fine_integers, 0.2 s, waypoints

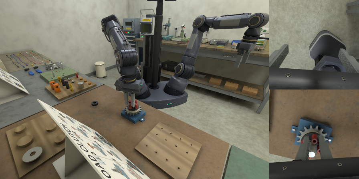R 383 -254 99, 0 0 -100, -46 -89 0, 20. L 272 420 221, 0 0 -100, 48 -88 0, 110. Base. Camera 893 -303 464, -86 13 -49, 15 99 -1
38254,-25417,9904,-30479,7460,24,1974,27205,41966,22128,-30409,-7787,-51,11000,0,0,0

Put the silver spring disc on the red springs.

38119,-27377,12364,-30581,7202,-267,1974,27201,41967,22128,-30407,-7786,-62,11000,1,0,3
